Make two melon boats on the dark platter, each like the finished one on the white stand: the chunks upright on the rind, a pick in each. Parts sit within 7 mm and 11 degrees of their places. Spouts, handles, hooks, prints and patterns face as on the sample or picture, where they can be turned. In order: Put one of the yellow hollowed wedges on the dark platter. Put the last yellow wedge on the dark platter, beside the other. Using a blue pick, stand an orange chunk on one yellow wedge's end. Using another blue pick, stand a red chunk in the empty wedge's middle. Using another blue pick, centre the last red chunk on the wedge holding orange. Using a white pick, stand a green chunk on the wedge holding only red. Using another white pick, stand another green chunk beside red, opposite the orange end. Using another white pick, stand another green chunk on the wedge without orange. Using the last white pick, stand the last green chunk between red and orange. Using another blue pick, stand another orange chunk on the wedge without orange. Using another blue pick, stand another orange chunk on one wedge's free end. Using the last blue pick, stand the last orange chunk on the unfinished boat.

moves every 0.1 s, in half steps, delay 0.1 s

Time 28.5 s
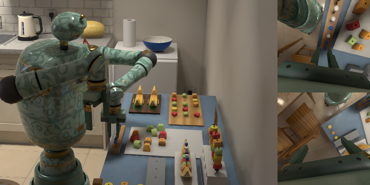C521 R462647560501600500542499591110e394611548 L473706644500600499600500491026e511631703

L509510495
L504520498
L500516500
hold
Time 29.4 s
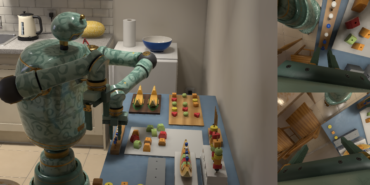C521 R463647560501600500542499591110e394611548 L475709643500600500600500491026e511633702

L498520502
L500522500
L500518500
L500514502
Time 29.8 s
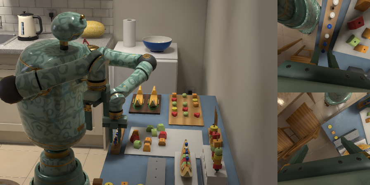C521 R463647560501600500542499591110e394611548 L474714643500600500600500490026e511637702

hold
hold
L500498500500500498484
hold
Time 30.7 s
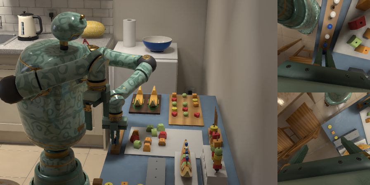C521 R462647560501600500542499591110e394611548 L474715643500600500600500490011e511637701

L500484502
L500466502
L504448504
L511436505502500500500e504462515
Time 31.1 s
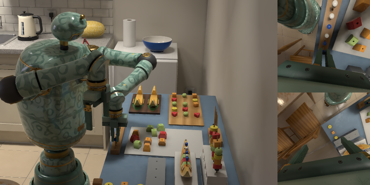C521 R463647560501600500542499591110e394611548 L474710643501600500600500490011e511634702

L535434510506500501500
L561440513508500499500
L583458516512500497500
L597478517516502498500
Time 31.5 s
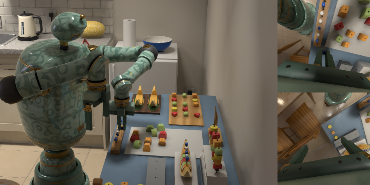C521 R463647560501600500542499591110e394612548 L485697646501600505600500491011e512626707

L605494516516502498500
L605504518516502498500
L604512520516502498500
L604518520517502496500
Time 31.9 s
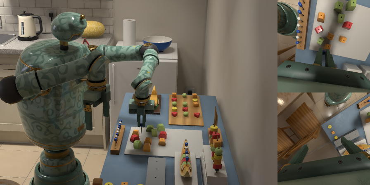C521 R463647560501600500542499591110e394612548 L510696651501598519599501489011e513625711

L594526519517500496500
L579530517514500498500
L555530514508502497500
L529530513504502496500
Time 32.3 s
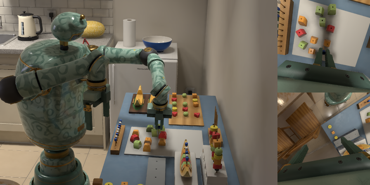C521 R463647560501600500542499591110e394612548 L526701654502596528599501489011e513630708

L511518507
hold
L498500500500500498500
hold
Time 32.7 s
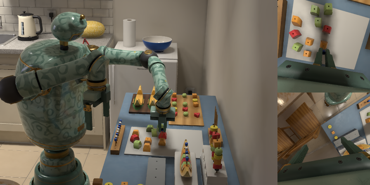C521 R463647560501600500542499591110e394611548 L529705656504595530599500488011e513633708

hold
L500506498498500498500
L500512498
L500518502498500498500
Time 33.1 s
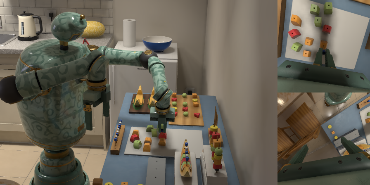C521 R463647560501600500542499591110e394611548 L529706655504595529599499488011e513633708

L500520504
L499520506
L499520506
L499520506
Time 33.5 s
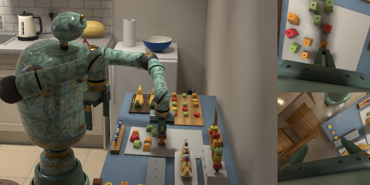C521 R462647560501600500542499591110e394611548 L529710656505596529599498488011e513636708

L501518506
L502512504
hold
hold
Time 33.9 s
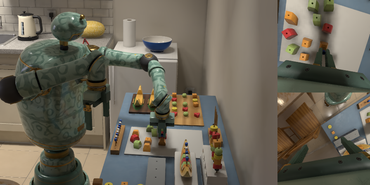C521 R462647560501600500542499591110e394612548 L529712657505596529599498488011e513637709

L500486504
L499468510
L497446530498500500500
L495436556
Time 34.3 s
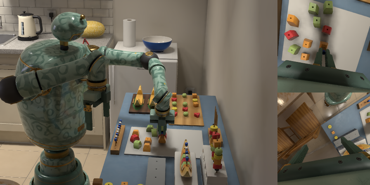C521 R463647560501600500542499591110e394612548 L529706660506596528599498488011e515633713

L494442582496500502500
L493452598496500502500
L494462606496498502500
L493470608494498501500
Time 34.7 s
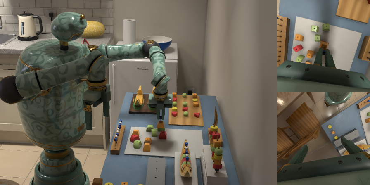C521 R463647560501600500542499591110e394612548 L528696676505597525599497488011e516626729

L491476610494498503500
L493480612494500503500
L493484612492500501500
L493486610492498501500
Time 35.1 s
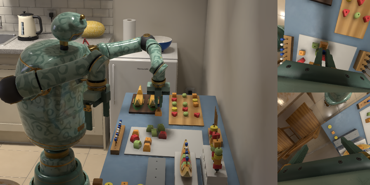C521 R463647560501600500542499591110e394612548 L526691703504598518599498489011e510624764

L493488610494498503500
L493490610494500503500
L493492612492500501500
L493492610492500501500
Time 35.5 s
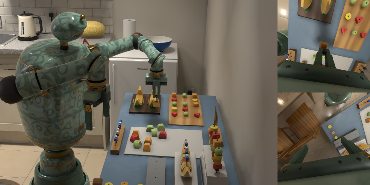C521 R463647560501600500542499591110e394612548 L525689724503599513599499490011e499628782

L493494610492498501500
L495498610494498501500
L495502612494500501500
L495508610494500501500
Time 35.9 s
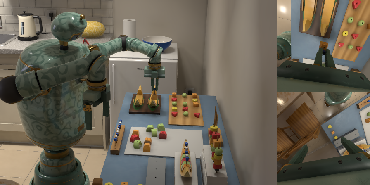C521 R463647560501600500542499591110e394612548 L523688751502600505600499490011e474637802

L496516604
L495524592498498500500e437528519
L497530560e458526511
L498530530500500500500
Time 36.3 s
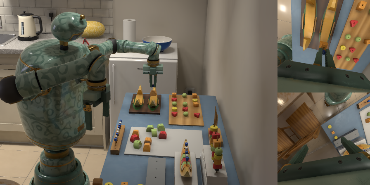C521 R462647560501600500542499591110e394612548 L522692769501600502600499491011e462642807

L501518512
hold
hold
hold
L502498498502500500500
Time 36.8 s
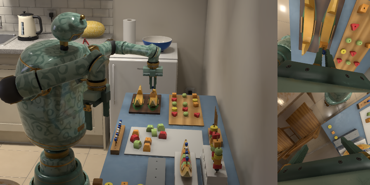C521 R462647560501600500542499591110e394612548 L522696772501600502600499491011e459644808

L502502496
L502514496502500500500
L500528498
L500538500
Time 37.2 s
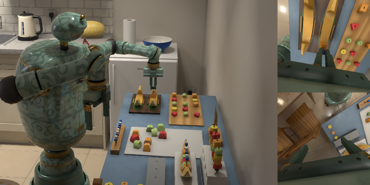C521 R463647560501600500542499591110e394612548 L523698771501600504600500491011e461643807

L500540500
L498530500
L498516500500500500507
hold
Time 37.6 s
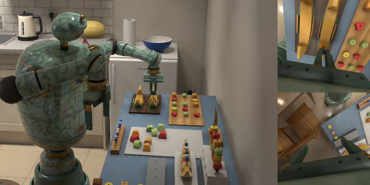C521 R463647560501600500542499591110e394612548 L523706771500600504600500491015e461643807

hold
hold
L500486500
L498472500
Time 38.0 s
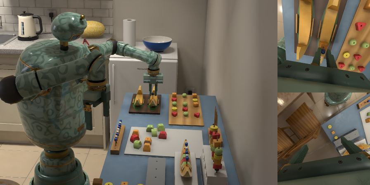C521 R463647560501600500542499591110e394612548 L523706771500600504600500491018e461643807

L495460493
L490452483500500500508
L480450463e504500498
L474456451
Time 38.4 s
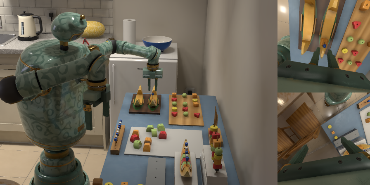C521 R463647560501600500542499591110e394612548 L521696768501600504600500491026e461642807

L474476451
L477498459
L487512474
L493520489
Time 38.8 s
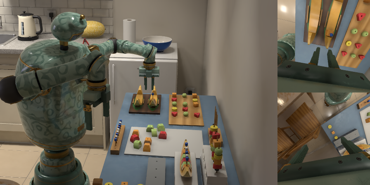C521 R463647560501600500542499591110e394612548 L516693758501600504600499491026e464641806

L496516498
L500504500498500500500
L500500500
hold
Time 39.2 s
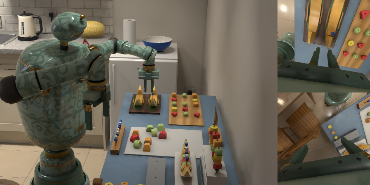C521 R463647560501600500542499591110e394612548 L516695758501600503600499491026e464641807

L500500500
L505498495500502500500 B499500502
L513498489 B497499506
L522500482500504500500 B494498510
L527500475500506500500 B492497513
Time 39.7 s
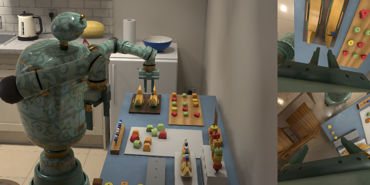C521 R463647561501600500541499591110e394612548 L516695758501600503600500491026e464640806

L534498470500506500500 B490497516
L540498464500508500500 B489497518
L543500463500508500500 B488496520
L545500461498508498500 B487496521
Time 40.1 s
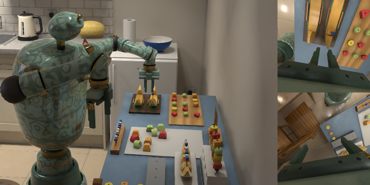C521 R465647565501600500536500593110e397612549 L517695757500600504600500490026e465636806

L545498461498508498500 B487496520
L543498463500508500500 B488496519
L538498466500508500500e546480471 B489497518
L534498470500506498500 B491497516
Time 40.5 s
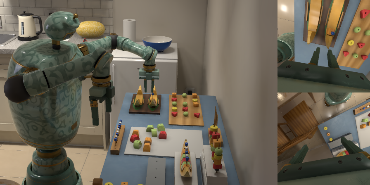C521 R466647570501600500531500595110e399611550 L516695757500600504600500491026e464634805

L529498477500504498500 B492497513
L518500484500504500500 B494498510
L511500489 B496499506
hold
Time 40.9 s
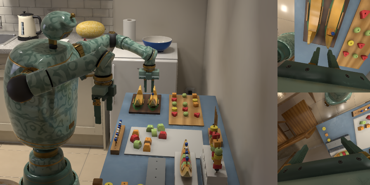C521 R467647574501600500527499596110e401611551 L516695758500600504600500491026e462631803

hold
hold
hold
hold
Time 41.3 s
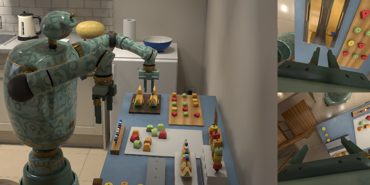C521 R467647574501600500526499596110e401611551 L516695758500600504600500491026e462631803

L491500487
L484502468
L470504444
L460506427
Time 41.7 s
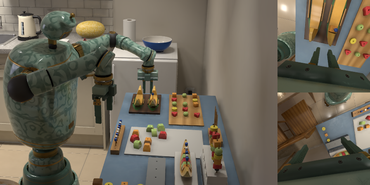C521 R467647574501600500527499596110e401611551 L513696751501600504600500491026e464631801

L454506414498500502500
L450506408
L449508405
L449508403e548482447
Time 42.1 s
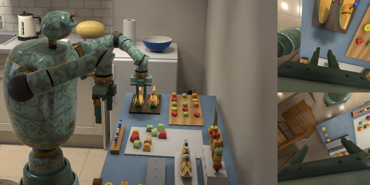C521 R467647574501600500527500596110e401611551 L504697733500600503600500491026e470629796

L449508403498500502500
L449508403
L449510405
L449510403496500500500
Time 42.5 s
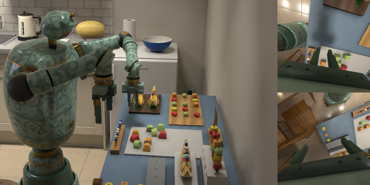C521 R467647574501600500527500596110e401611551 L492700709500600502600500491026e484626777

L451514406
L451518406498500502500
L456522412498500502500
L463526423
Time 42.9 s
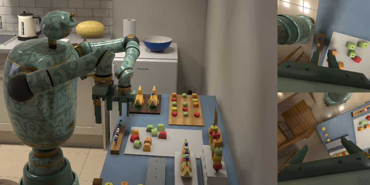C521 R467647574501600500527500596110e401611551 L481704688500600501600500491026e492627756

L474528447
L483526470
L495514489
hold
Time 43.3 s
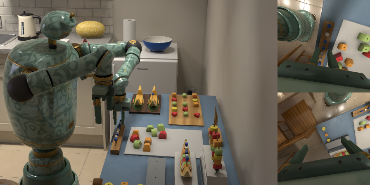C521 R467647574501600500526499596110e401611551 L477709680500600501600500491026e493630747

L500500500
hold
hold
hold
L502506504498500500500
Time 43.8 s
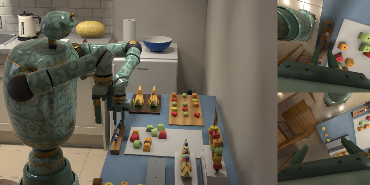C521 R467647574501600500527499596110e401611551 L478709680500600500600500491026e494630747

L501514506
L500520504
L500522502
L500520502
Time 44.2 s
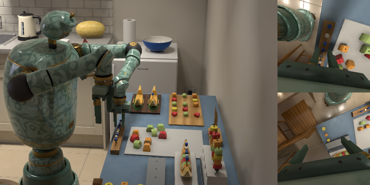C521 R467647574501600500527499596110e401611551 L478713681500600500600500491026e494632748

L500514500
hold
L500500500
L500500500500500500483
hold
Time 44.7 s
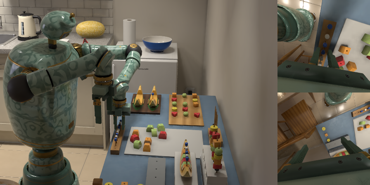C521 R467647574501600500527499596110e401611551 L478715681500600500600500491026e494635747

hold
hold
hold
hold
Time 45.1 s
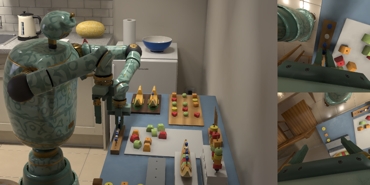C521 R467647574501600500527499596110e401611551 L478716681500600500600500491011e494635747

L498484502
L500468502
L504454500
L511444495
